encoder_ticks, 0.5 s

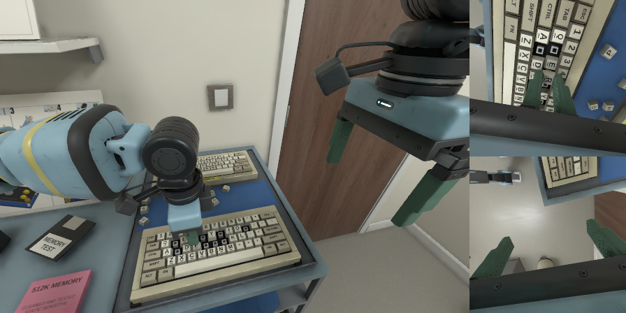R joints 154 42 -94 112 -55 99 -31, 389 -175 231, -1 0 -100, 97 22 0, 110. L joints 124 29 -90 114 98 -91 8, 423 86 54, 0 0 -100, 97 23 0, 17. Torso joints 412. Camera 199 0 402, 82 0 -57, 0 -100 0
3800,2527,983,3324,1420,3180,1697,110,3461,2382,1025,3341,3165,1013,2134,17,412

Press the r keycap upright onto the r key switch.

3800,2527,983,3324,1420,3180,1697,110,3459,2382,1025,3342,3163,1014,2134,32,413
